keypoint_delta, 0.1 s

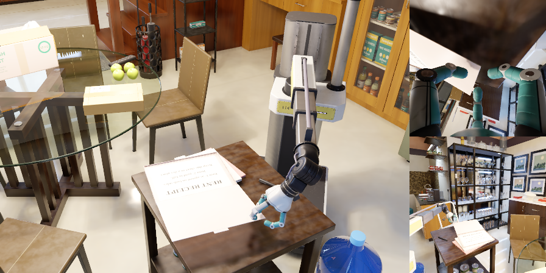R 189 971 965, -54 84 1, 3 3 -100, 40, tips 0 -28 132, 24 14 132, -25 14 132. Camera 1058, 0 55 83, 100 -1 0

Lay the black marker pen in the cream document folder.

R526505534518509501507505510t500500500i500501501m500500500
